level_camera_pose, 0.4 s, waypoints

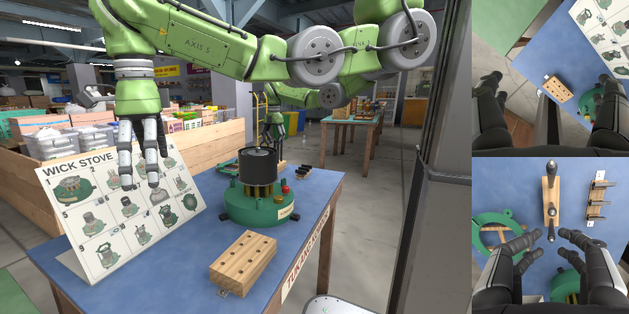R 178 259 1140, 0 100 0, 83 0 -55, 24, tips 18 -20 147, 18 20 147, -18 20 146, -18 -20 147. L -161 128 400, 0 100 0, -20 0 98, 126, tips 18 83 141, 18 -82 142, -18 -82 142, -18 83 142. Base. Camera 1186, -1 28 96, 100 4 0
R544565535500600500583500445024t500500500i500500500m500500500r500500500 L460532350500600500480500598126t500500500i500500500m500500500r500500500 B500500500

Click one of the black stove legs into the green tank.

R544564534500600500583500445024m500501500 Li500499500
